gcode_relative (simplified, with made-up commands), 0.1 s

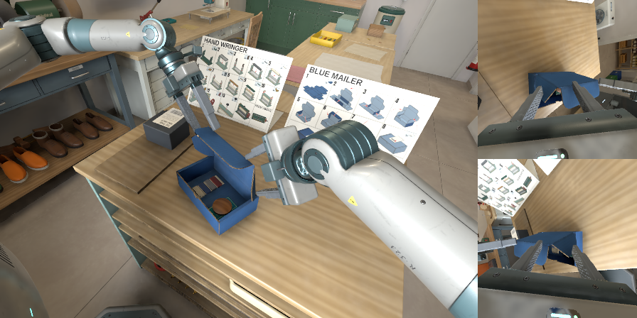R 550 -115 187, 25 57 -78, -32 -71 -63, 78. L 590 97 187, 1 -62 -79, 2 -79 62, 78. Base. Camera 232 -298 576, 58 44 -69, 65 -76 6

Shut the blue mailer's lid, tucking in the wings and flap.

T1 G91 G1 X-0.4 Y8.6 Z-1.1 A-1.2 B0.4 C0.7 S77.7
T2 G91 G1 X-2.7 Y-5.8 Z-0.9 A1.3 B0.0 C-1.8 S78.0
